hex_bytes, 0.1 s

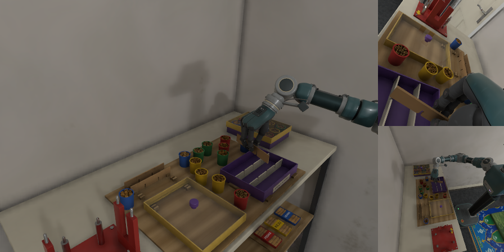R 219 448 789, -8 100 -1, -89 -8 -46, 0, tips 15 39 124, 24 53 125, 6 54 125, -10 42 58, -21 41 53. Base. Camera 1412, 1 43 90, 100 -2 0

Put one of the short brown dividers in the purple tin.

84B7398307FA82071BFFF800800800800800800800800800800800800800800800800800800
